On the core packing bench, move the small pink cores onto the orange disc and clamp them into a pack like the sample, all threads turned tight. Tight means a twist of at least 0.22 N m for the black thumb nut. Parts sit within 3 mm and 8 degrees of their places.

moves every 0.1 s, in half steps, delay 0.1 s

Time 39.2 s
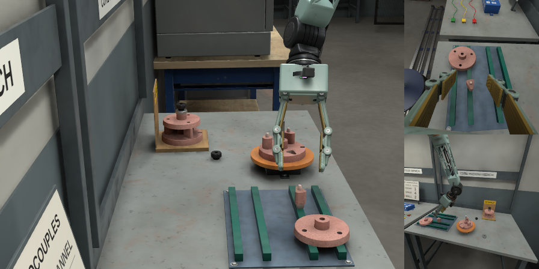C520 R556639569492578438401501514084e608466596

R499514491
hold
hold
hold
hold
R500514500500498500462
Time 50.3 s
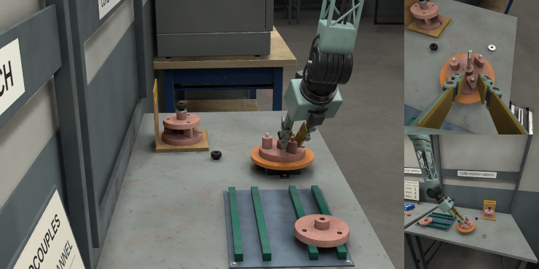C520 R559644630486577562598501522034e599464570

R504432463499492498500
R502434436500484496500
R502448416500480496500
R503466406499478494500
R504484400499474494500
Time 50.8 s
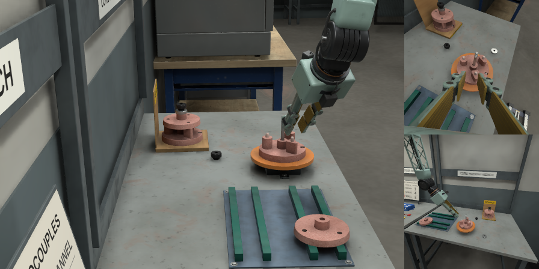C520 R560629613479578559593498536034e608448557

R504494396497472495540
R504502396497472495540
R504508396495472496540
R503514394495472496540
R504518396494472497529
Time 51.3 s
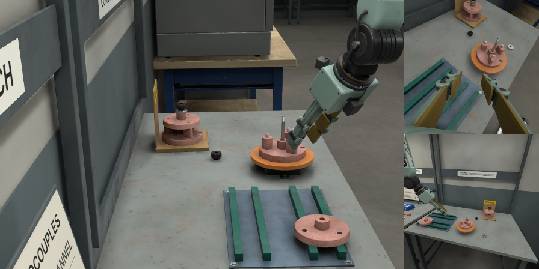C520 R561629585467580551580495559070e608445540

R504524396494472497500
R503526399492472498500
R503530399492472498500
R503532399492472498500
R503534399492472498500
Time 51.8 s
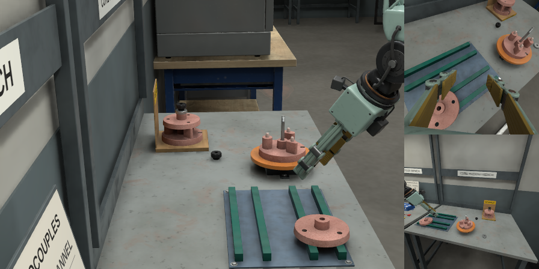C520 R563636557457582539563496578084e605448525

R503536403492474498500
R503536415492478498500
R503534429493482500500
R501528451493488500500
R500520468495492499500
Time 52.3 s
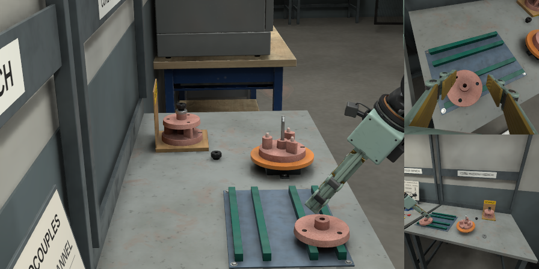C520 R564644537452583528549499587084e600456513

R501510486
R500504496
R500502500498498501500
hold
R500500500
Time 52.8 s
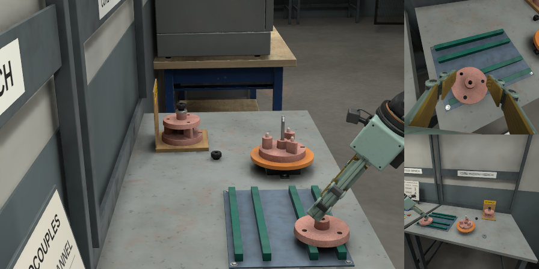C520 R564645535452584526547500588084e599457512

R500502500499500498470
R497514499
R497528499498500501500
R497532499
R500528500
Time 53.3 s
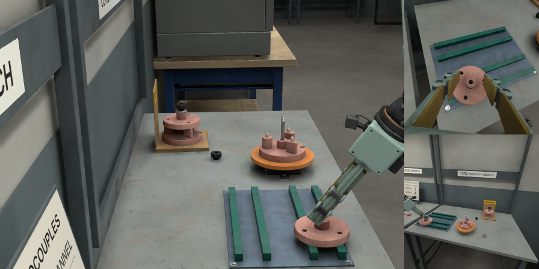C520 R563650535452584525547500588058e597459512

R502520499
R500514500
R500508500
hold
hold
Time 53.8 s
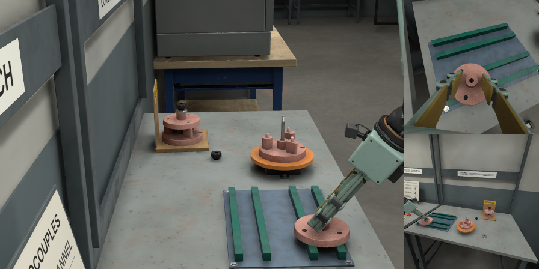C520 R563654535452584525547501588054e593465512

R502498499500500500468
hold
R500500500
hold
hold
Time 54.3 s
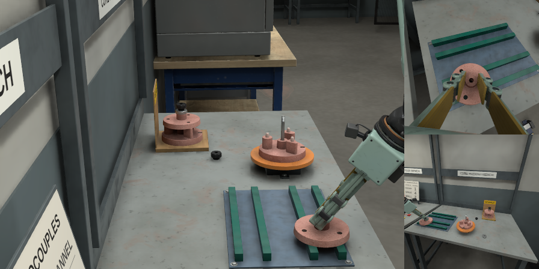C520 R563654535452584525547501588032e593465512

hold
hold
hold
R497480515499502498500
R497458534501504497500
R497442562500508496500
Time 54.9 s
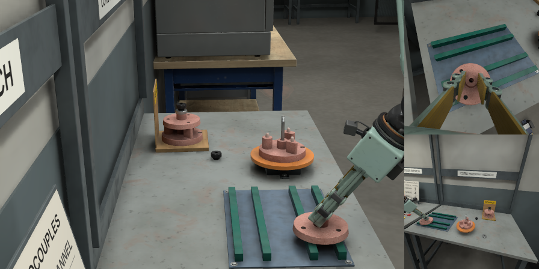C520 R563650538453584526548500588032e596460515

R495438582501512497500
R493444595501512497500
R493446599502512499500
R490450601502512499500
R490454601502512499500
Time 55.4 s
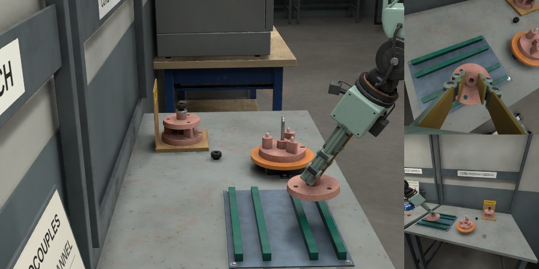C520 R561636560458586529556499583032e606447533

R492456602502512499500
R492458602503510501500
R492462602503510501500
R491462603501510502500
R492464605501510502500
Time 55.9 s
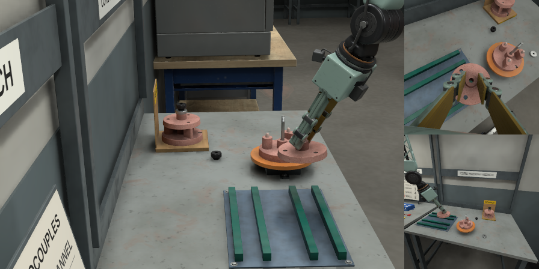C520 R559625588463587532563499577032e617438553

R491466607502510503500
R491470607505508504500
R491472607505508504500
R491476607506510506500
R492482605505510504500
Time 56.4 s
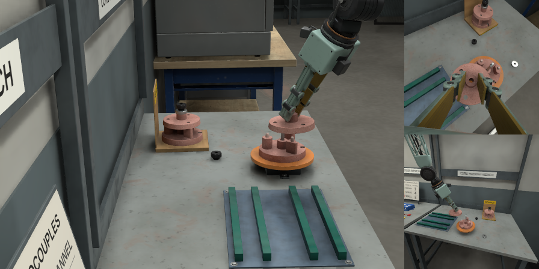C520 R556617620464586535570500571032e627434573

R492490593505508504500
R493498578505506504500
R496504556505506504500
R497508534504504502500
R499504514
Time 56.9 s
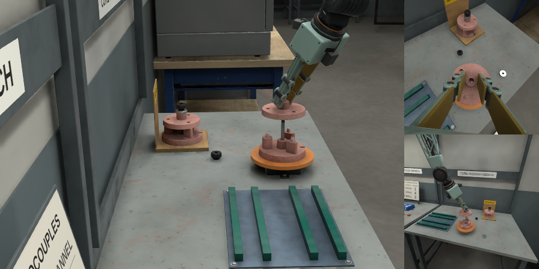C520 R554617639464585539574501568032e628438583

hold
hold
hold
R502500499
R502502499
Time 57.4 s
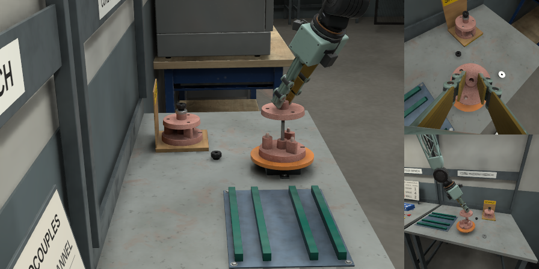C520 R554617640464584540574500567032e628438583

R503504498501500502500
R502506499
R502508499
R502508499
R500508500
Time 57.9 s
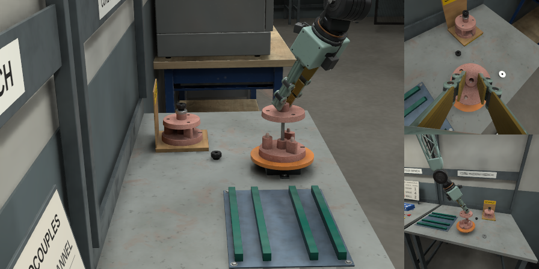C520 R555619639463584540574500567032e627439584

R500508500
R500508500
R502504499
R502500499
hold
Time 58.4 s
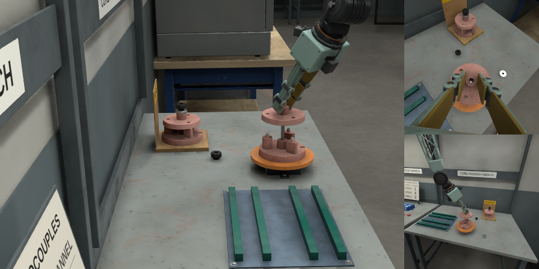C520 R555621639463584540574500567032e625441584

hold
R500514500
R500530500
R498536501
R502532499
R502526499
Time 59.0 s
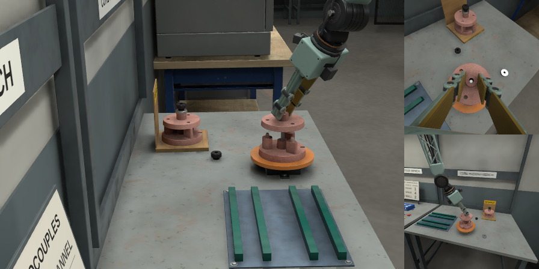C520 R554627640463584540574500567032e621446587

R500522500
R502516499
R502512499
R500512500
R500510500500502500500
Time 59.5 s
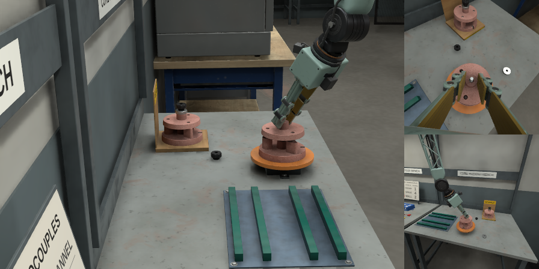C520 R554632639463584540574500567032e618449588

R500508500
R500506500
R502502499
hold
hold
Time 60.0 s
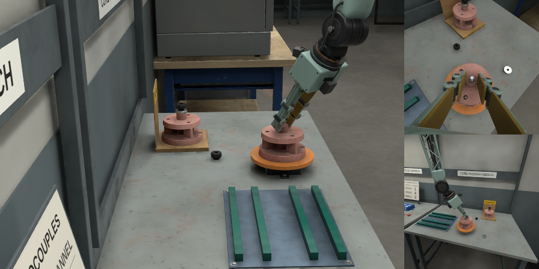C520 R554634640463584540574501567032e617451589

R500502500500500500518
hold
hold
hold
hold
